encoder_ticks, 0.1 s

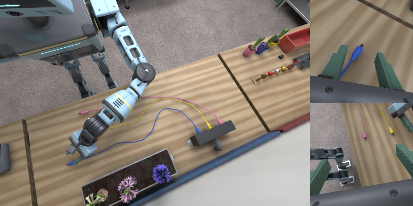R joints 98 67 -21 117 -51 93 -21, 390 -257 1109, 7 74 -67, 99 -13 -3, 110. L joints 107 14 -76 80 -98 42 -10, 618 -117 888, 28 -78 -56, -94 -34 0, 48. Torso joints 327. Base. Camera 721 192 1562, -28 18 -94, 39 92 6
3160,2806,1810,3378,1467,3104,1811,110,3260,2209,1183,2962,930,2522,1932,48,327,0,0,2048

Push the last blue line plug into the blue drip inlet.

3160,2807,1811,3378,1468,3104,1811,110,3256,2201,1182,2954,929,2517,1928,48,327,0,0,2048
